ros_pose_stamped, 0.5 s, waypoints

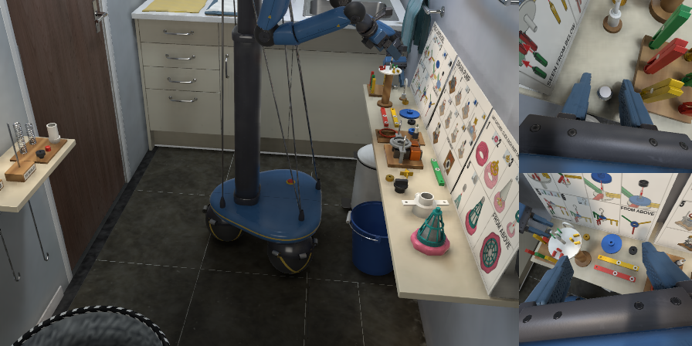R 422 -168 1079, 65 34 -68, 46 -89 0, 94. L 528 165 823, 11 -70 -71, -99 -15 0, 39. Base. Camera 143 -2033 1689, -9 84 -53, 99 11 2
right_pose: {position: {x: 0.4222, y: -0.1680, z: 1.0788}, orientation: {x: -0.891, y: -0.217, z: -0.388, w: 0.095}}
right_gripper: {position: 0.0940}
left_pose: {position: {x: 0.5280, y: 0.1649, z: 0.8227}, orientation: {x: 0.701, y: -0.602, z: 0.289, w: 0.249}}
left_gripper: {position: 0.0395}
base: {forward: 0.0000, left: 0.0000, turn_left: 0.000}

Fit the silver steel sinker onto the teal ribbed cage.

right_pose: {position: {x: 0.4230, y: -0.1680, z: 1.0791}, orientation: {x: -0.891, y: -0.217, z: -0.388, w: 0.095}}
left_pose: {position: {x: 0.5279, y: 0.1638, z: 0.8236}, orientation: {x: 0.701, y: -0.601, z: 0.289, w: 0.251}}
left_gripper: {position: 0.0005}
base: {forward: 0.0001, left: 0.0001, turn_left: 0.000}
